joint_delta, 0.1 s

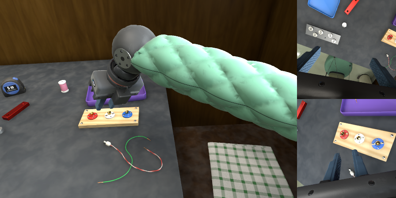R joints 71 67 -65 118 85 -64 32, 745 -294 96, 40 42 -81, 37 -89 -27, 26. L joints 114 27 -93 92 111 -97 65, 778 23 309, 0 0 -100, 0 -100 0, 110. Torso joints 499. Camera 310 -350 394, 82 -11 -56, -17 -98 -5

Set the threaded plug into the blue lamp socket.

R463537502545481578361500
